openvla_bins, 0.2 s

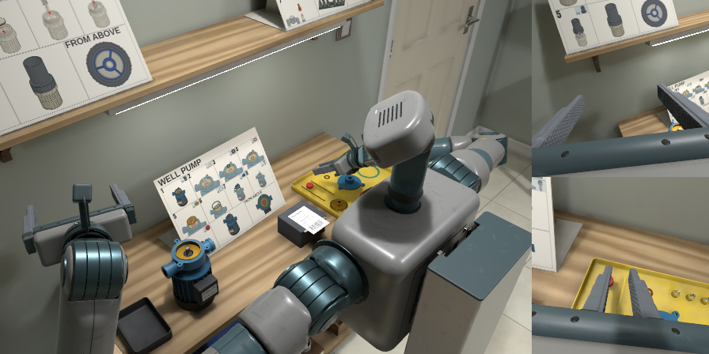R 195 -29 1749, -59 18 79, 66 -47 59, 30. L -333 45 840, -44 -29 85, 89 -26 37, 128. Base. Camera 1939, -1 -79 -61

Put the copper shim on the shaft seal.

148 122 153 127 138 135 59 128 128 128 128 128 128 255 128 128 128
